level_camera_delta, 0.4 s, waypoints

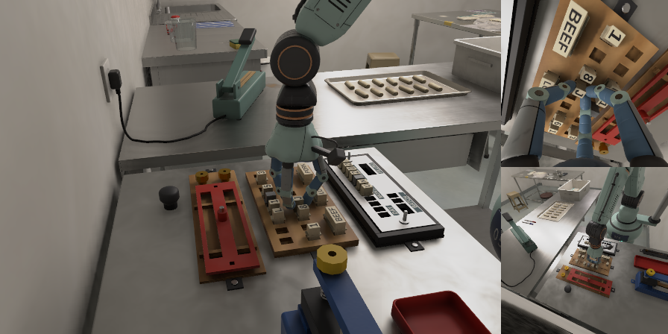R 63 389 619, 0 100 0, -98 0 -18, 12, tips 0 -24 148, 7 6 146, -7 6 145. Base. Camera 420, -2 46 89, 100 3 0

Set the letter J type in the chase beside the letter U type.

R504458501500500499488t500510496i495496497m505495497 B500500500
